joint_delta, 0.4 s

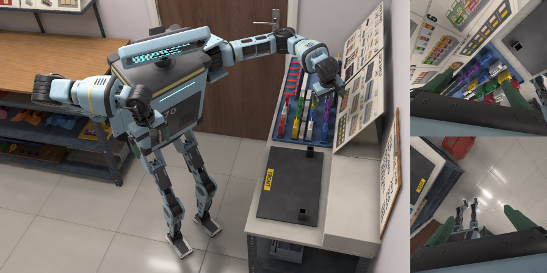R joints 6 141 37 114 142 -83 43, 352 -250 434, 0 0 -100, 0 -100 0, 110. L joints 112 69 -87 88 78 -104 -5, 474 529 249, -4 25 -97, -38 -90 -21, 110. Torso joints 475. Base. Camera 1312 -636 1448, -60 38 -70, 61 79 -10

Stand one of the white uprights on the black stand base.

L437662472565412538306500 B500500500
